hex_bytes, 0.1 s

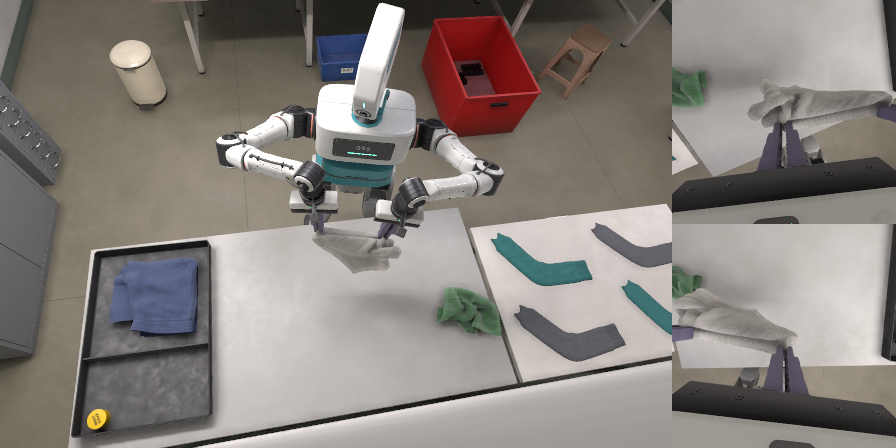R 20 1095 542, 12 99 -6, -99 12 5, 4. L 219 1098 526, -12 99 2, -99 -12 7, 8. Base. Camera 1429, 6 89 45, 100 -7 0

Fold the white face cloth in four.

86C7D579C80F8B07A2FFF8347F77D87FF7F87FDBBE800800800
